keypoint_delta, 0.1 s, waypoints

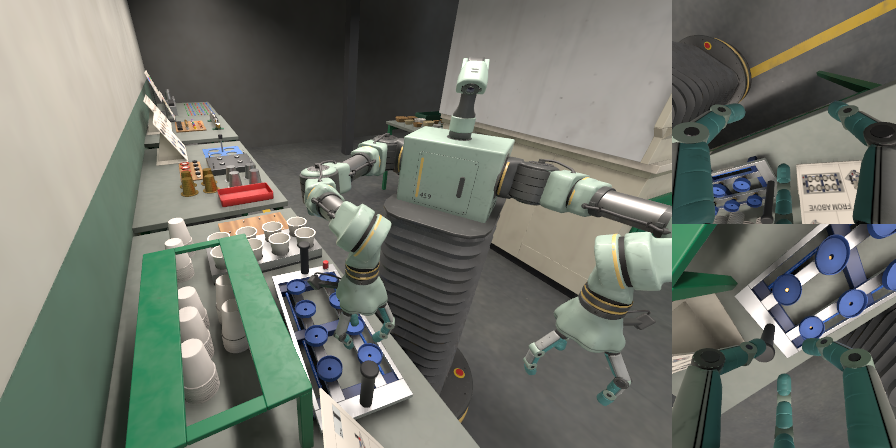R 60 496 434, 4 100 1, 69 -3 72, 48, tips 0 -32 147, 28 16 147, -28 16 147. L 422 490 357, 0 100 0, 53 0 -85, 103, tips 0 63 147, 50 -28 147, -50 -29 147. Base. Camera 708, 1 49 87, 100 -2 0

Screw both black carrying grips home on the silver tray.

R484498544508500500492500502t500500500i500500500m500500500 L453501506503499515497500482t500494500i493504500m507505500 B500500500
